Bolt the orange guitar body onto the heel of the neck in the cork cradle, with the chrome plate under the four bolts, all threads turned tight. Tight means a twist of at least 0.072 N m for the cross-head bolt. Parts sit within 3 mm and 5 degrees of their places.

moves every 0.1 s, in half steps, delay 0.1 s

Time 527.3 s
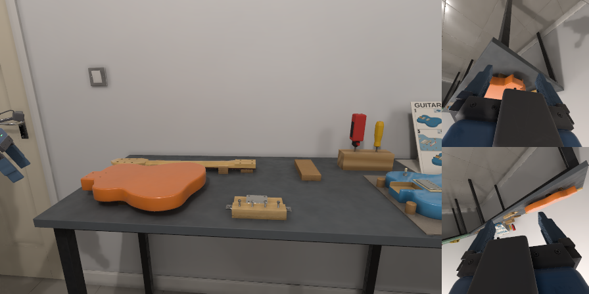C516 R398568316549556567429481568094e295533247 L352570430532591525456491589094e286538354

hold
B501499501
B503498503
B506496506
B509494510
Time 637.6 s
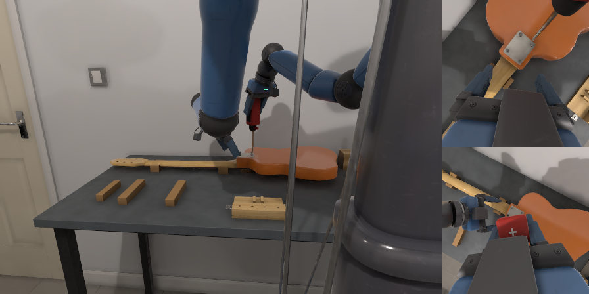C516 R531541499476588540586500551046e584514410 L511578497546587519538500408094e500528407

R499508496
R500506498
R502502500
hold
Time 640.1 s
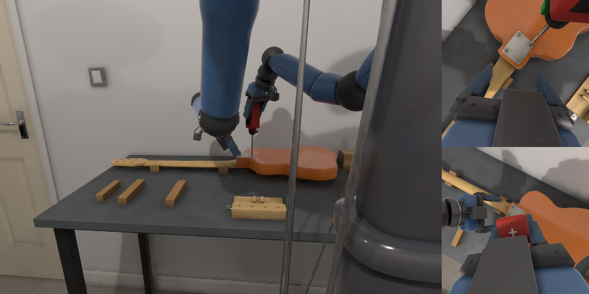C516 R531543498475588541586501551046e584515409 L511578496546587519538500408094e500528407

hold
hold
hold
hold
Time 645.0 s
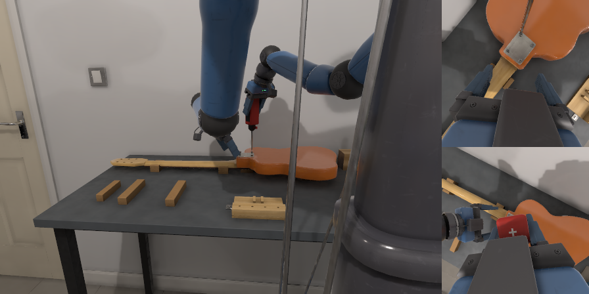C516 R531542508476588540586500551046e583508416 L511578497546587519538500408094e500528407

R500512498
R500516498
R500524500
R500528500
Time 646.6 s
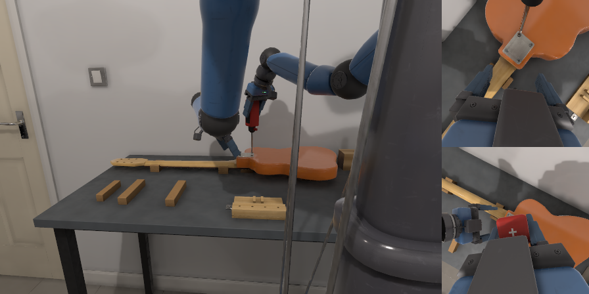C516 R531543507476588541586500551046e583508416 L511578496546587519538500408094e500528407

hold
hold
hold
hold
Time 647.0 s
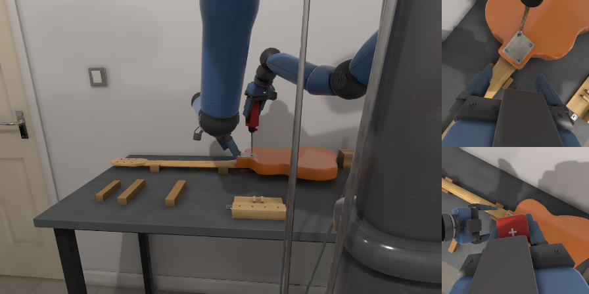C516 R531543507476588541586500551046e583508415 L511578496546587519538500408094e500528407

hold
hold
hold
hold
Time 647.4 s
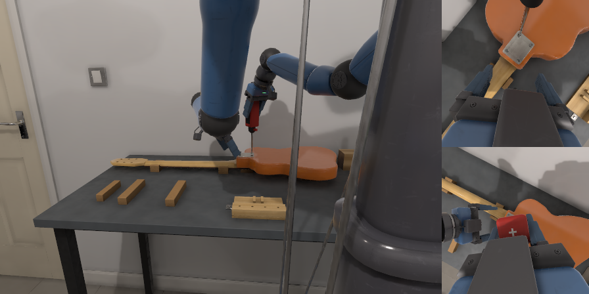C516 R531543507476588541586500551046e583508415 L511578496546587519538500408094e500528407

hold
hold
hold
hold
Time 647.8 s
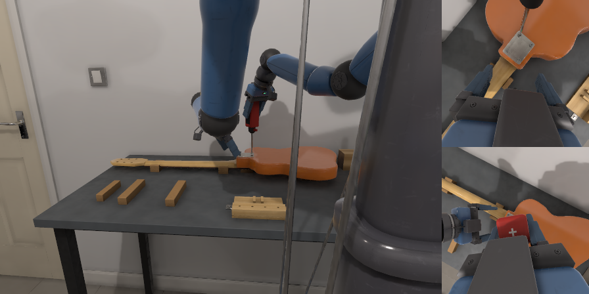C516 R531544507476588541586500551046e583508415 L511578496546587519538500408094e500528407

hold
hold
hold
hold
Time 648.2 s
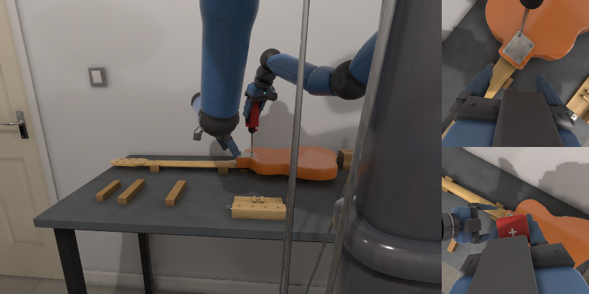C516 R531544507476588541585499552046e583508415 L511578496546587519538500408094e500528407

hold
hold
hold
R500514500
R500506500
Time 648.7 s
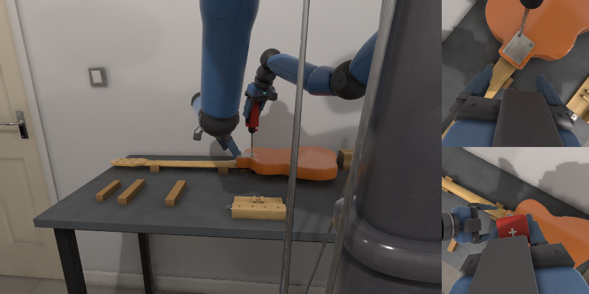C516 R531544507476588541585500552046e583508415 L511578496546587519538500408094e500528407

R500500500
R500496500500500502500
R500496500500496502500
R500494498500494500500
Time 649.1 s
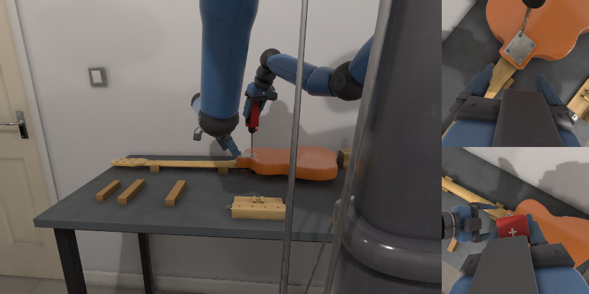C516 R531544508475588540585500553046e583509415 L511578497546587519538500408094e500528407

R498492498
R500488498
R500482498
R500480500
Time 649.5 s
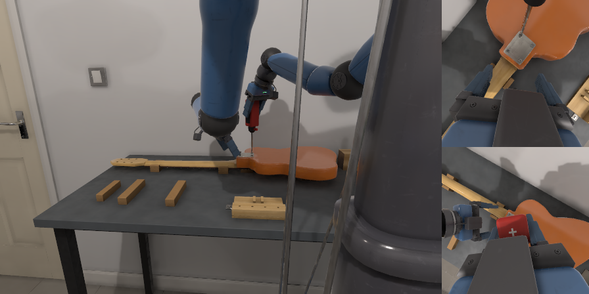C516 R531542508474588539584500555046e583508416 L511578497546587519538500408094e500528407

R494486499
R488492499500502502500
R477496501
R469494501500504500500
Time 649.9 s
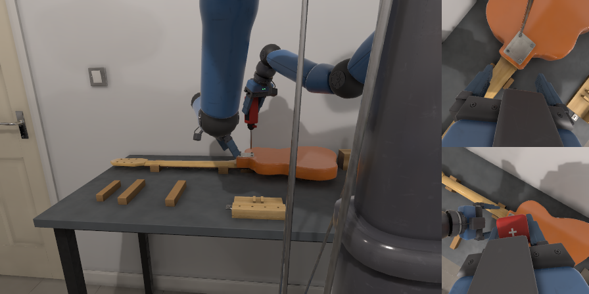C516 R529540508474588539584501554046e582506417 L511578497546587519538500408094e500528407

R465492502
R465492502500504500500
R473494500500504500500
R485494501
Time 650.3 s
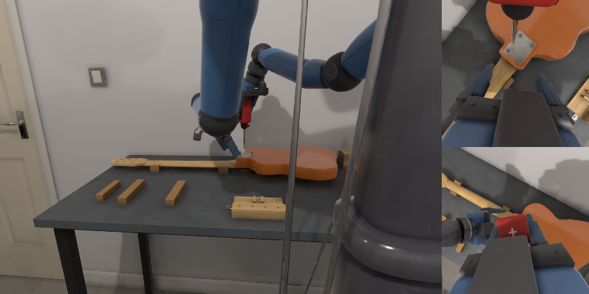C516 R522539509476588540586500551046e577502418 L511578497546587519538500408094e500528407

R494496499
hold
hold
hold
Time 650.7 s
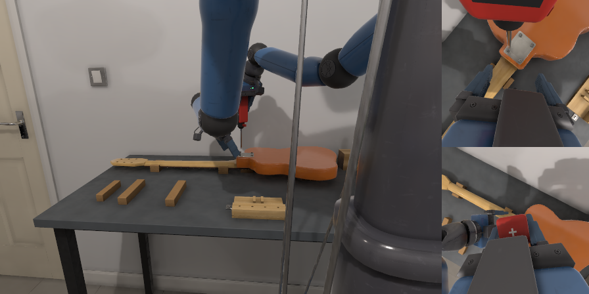C516 R520539509476588540586500551046e576501418 L511578497546587519538500408094e500528407

hold
R498500500502500500500
R498504498
R497506495502500498500
R497506497
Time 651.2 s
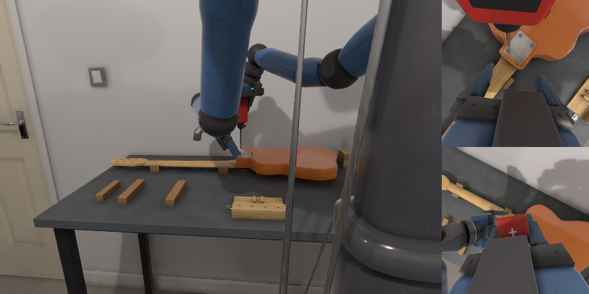C516 R520540509476588541586500551046e576502418 L511578497546587519538500408094e500528407

R498508498
R500510498
R500510498
R500512498
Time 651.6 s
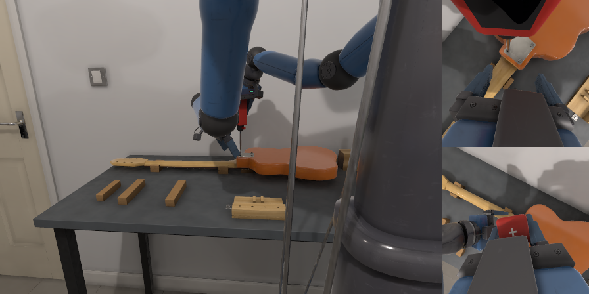C516 R519542508476588542586499551046e576502417 L511578497546587519538500408094e500528407

R502516498
R502524498
R502528500
R502532500
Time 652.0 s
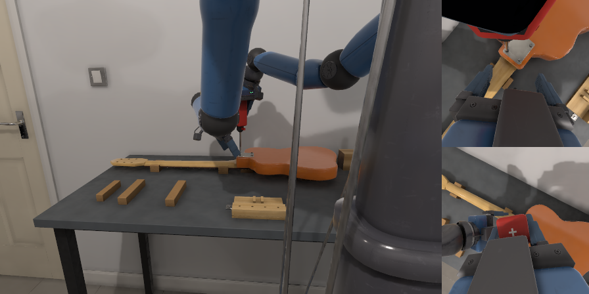C516 R519543508476587543586499551046e576502417 L511578496546587519538500408094e500528407

hold
hold
hold
hold
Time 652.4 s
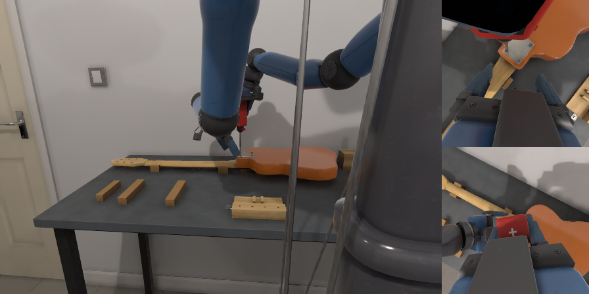C516 R519543508476587542586499551046e576502417 L511578496546587519538500408094e500528407

hold
hold
hold
hold
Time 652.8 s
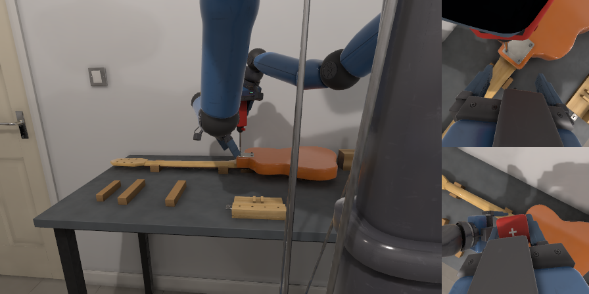C516 R519543508476587542586499551046e576502417 L511578496546587519538500408094e500528407

hold
hold
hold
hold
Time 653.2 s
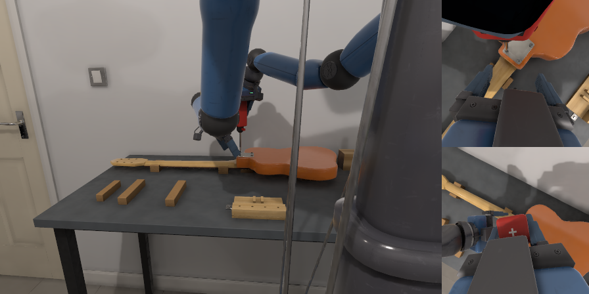C516 R519543508476587542586499551046e576502417 L511578496546587519538500408094e500528407

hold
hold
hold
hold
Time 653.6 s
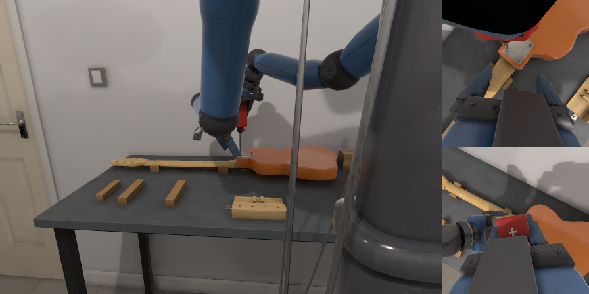C516 R519543508476587542586499551046e576502417 L511578496546587519538500408094e500528407

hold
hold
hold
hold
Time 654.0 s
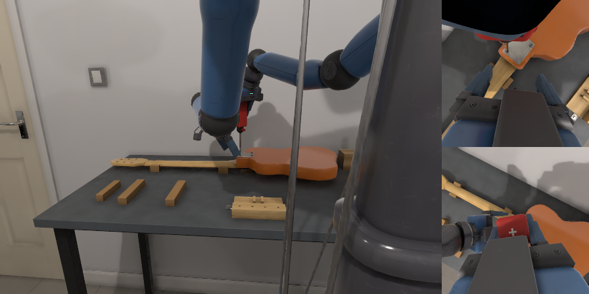C516 R519544508476587542586499551046e576502417 L511578496546587519538500408094e500528407

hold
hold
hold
R502522500498502500500
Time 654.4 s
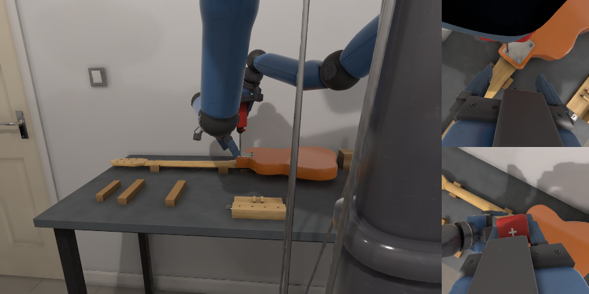C516 R519544508476587542586499552046e576502417 L511578496546587519538500408094e500528407

hold
hold
hold
hold
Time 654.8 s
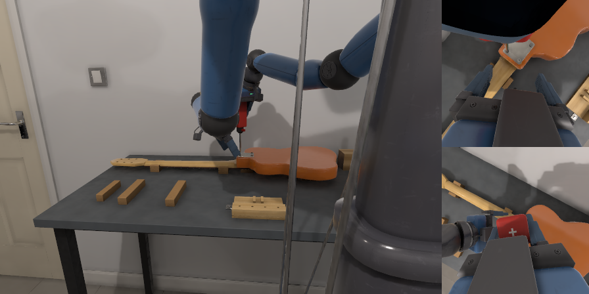C516 R519544508476587542585499552046e576502417 L511578496546587519538500408094e500528407

hold
hold
R504514499
R504506499
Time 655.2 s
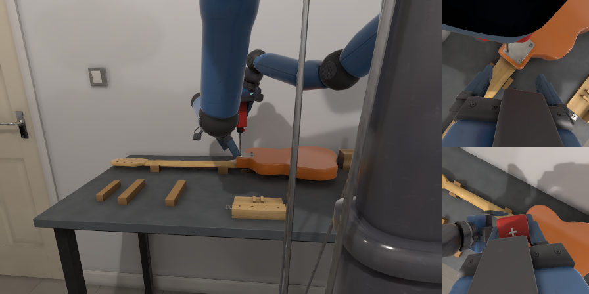C516 R519544508475587542585499552046e576503417 L511578496546587519538500408094e500528407

R502502500498502500500
R502498500498500500500
R502496498500496500500
R502496498500494500500
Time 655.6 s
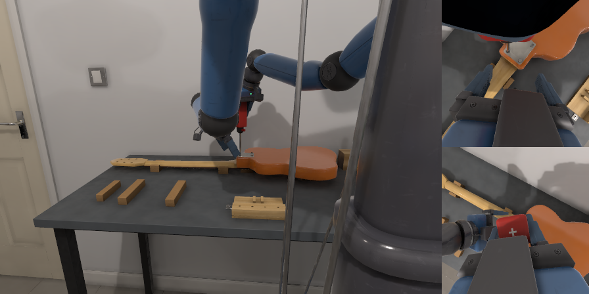C516 R519544509475587541585499553046e577503417 L511578497546587519538500408094e500528407

R500492498
R500488498
R500482498
R500480498
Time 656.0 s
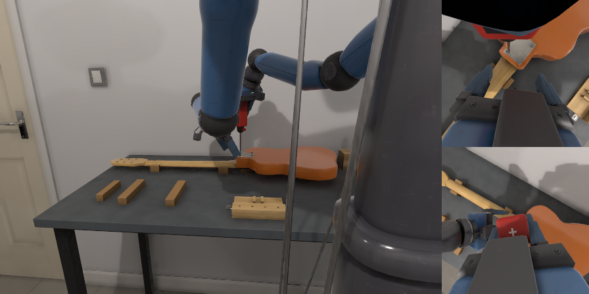C516 R520543508474588541584499554046e577503417 L511578497546587519538500408094e500528407

R499486494
R498492489
R498494483500502500500
R499494475500504500500
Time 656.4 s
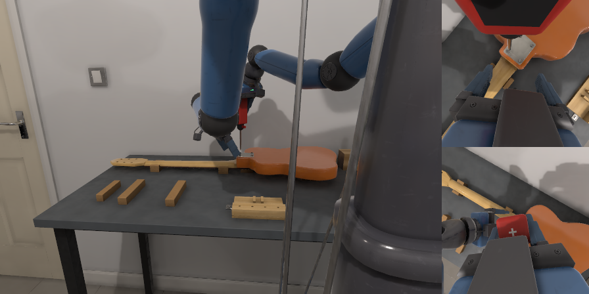C516 R519540507474588541584499554046e577504416 L511578497546587519538500408094e500528407

R498492471500506500500
R498492473
R498494479500502500500
R499496487500502500500
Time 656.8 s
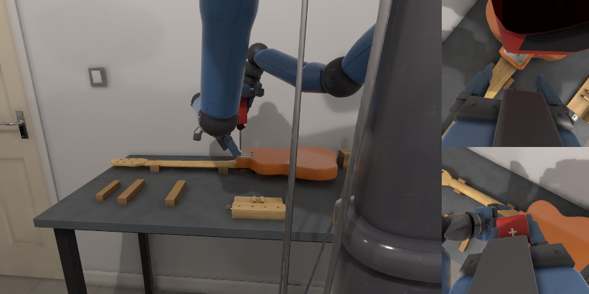C516 R519539502476588542586499552046e577507413 L511578497546587519538500408094e500528407

hold
hold
hold
hold
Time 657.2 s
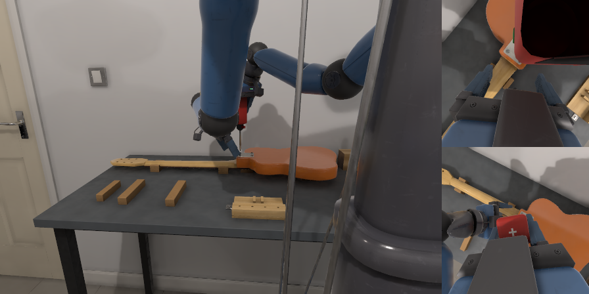C516 R519539501476588542586499551046e577508412 L511578497546587519538500408094e500528407

hold
R501500496
R499504496
R499506496
R499508496
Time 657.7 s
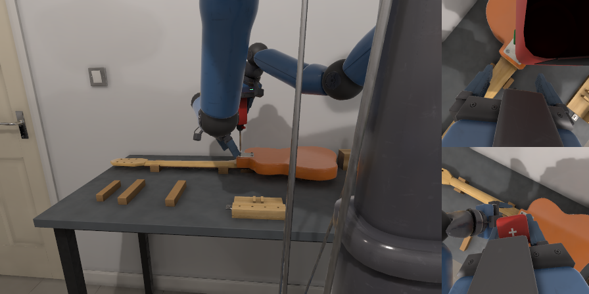C516 R518540500476588542586499551046e577508412 L511578497546587519538500408094e500528407

R499508496
R500508498
R500510498
R500512498
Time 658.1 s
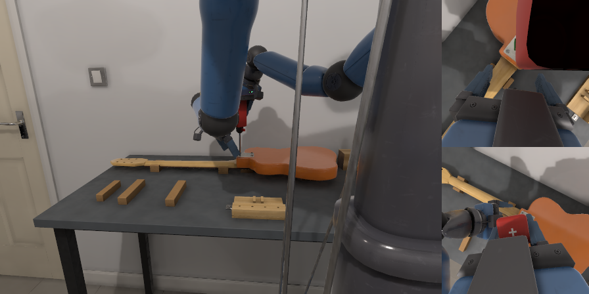C516 R518542500476588542586499551046e577509411 L511578497546587519538500408094e500528407

R500516498
R500522500
R500526500
R502530502
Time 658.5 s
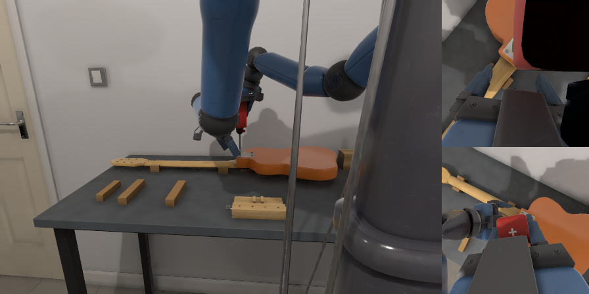C516 R518543499476587542586499551046e577509411 L511578496546587519538500408094e500528407

R502530502
hold
hold
hold
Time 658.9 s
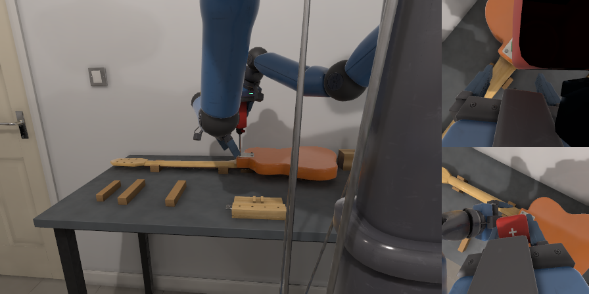C516 R518543499476587542586499551046e577509411 L511578496546587519538500408094e500528407

hold
hold
hold
hold
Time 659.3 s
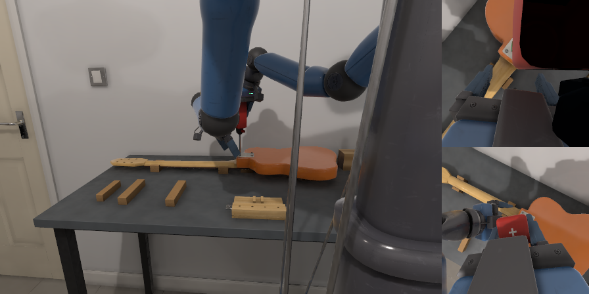C516 R518543499476587542586499551046e577509411 L511578496546587519538500408094e500528407

hold
hold
hold
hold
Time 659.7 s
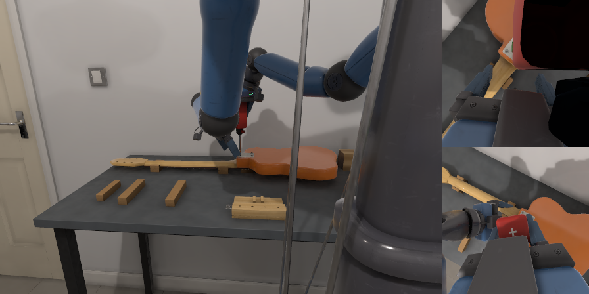C516 R518543500476587542586499551046e577509411 L511578496546587519538500408094e500528407

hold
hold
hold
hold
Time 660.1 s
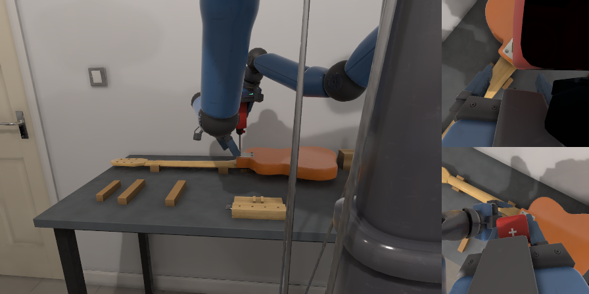C516 R518543500476587542586499551046e577509411 L511578496546587519538500408094e500528407

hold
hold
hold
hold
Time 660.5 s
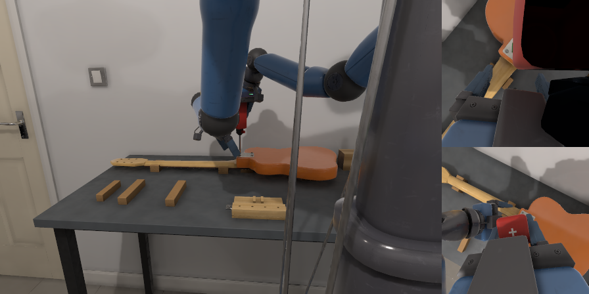C516 R518544500476587542586499551046e577509411 L511578496546587519538500408094e500528407

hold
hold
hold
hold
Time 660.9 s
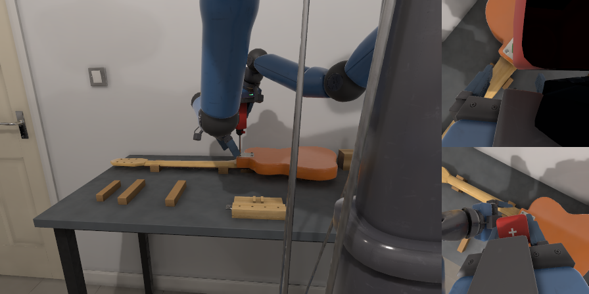C516 R518544500476587542586499551046e577509411 L511578496546587519538500408094e500528407

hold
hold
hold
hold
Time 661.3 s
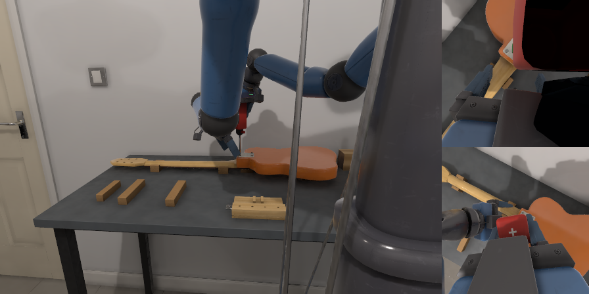C516 R518544500475587542585499552046e577509411 L511578496546587519538500408094e500528407

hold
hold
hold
R502512500
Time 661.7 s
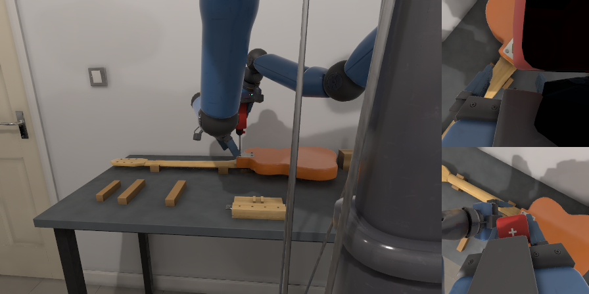C516 R518544500475588542585499552046e577509411 L511578496546587519538500408094e500528407

R502504500
R502500500
R502496500500500500500
R502496498500498500500
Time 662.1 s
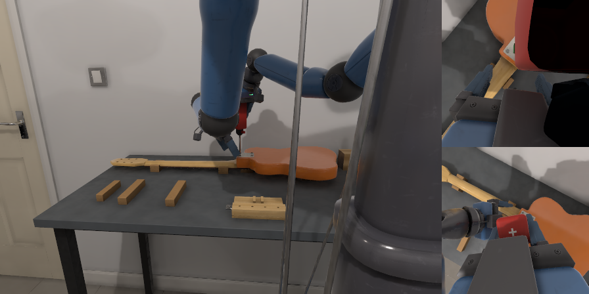C516 R518544500475588541585499552046e577509411 L511578497546587519538500408094e500528407

R500494498500496500500
R500492498
R500486498
R500480498 L498494498502500500500
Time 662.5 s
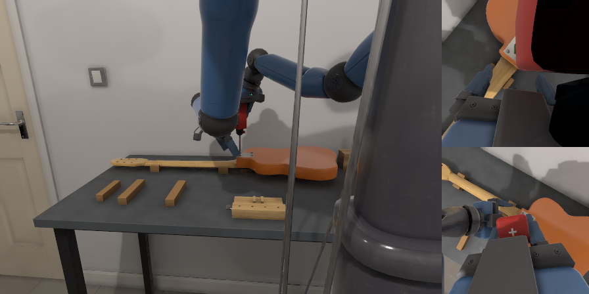C516 R518543500474588541584500554046e577509411 L511578497546587519538500408094e500528407

R500480498 L497488495504500501500
R502484498 L492480490506500499500
R508490500 L488472487510500500500
R520494500500502500500 L483462484514500501500
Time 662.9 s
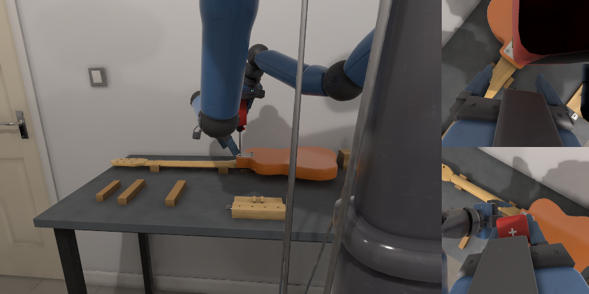C516 R519540500474588541584499554046e578509412 L510575496546586522538503408094e500530404

R533494501500506500500 L482452482516500500500
R549494501500508500500 L480448479516500500500
R565494502500510500500 L480450481516500500500
R581494506500514500500 L483458484515500499500
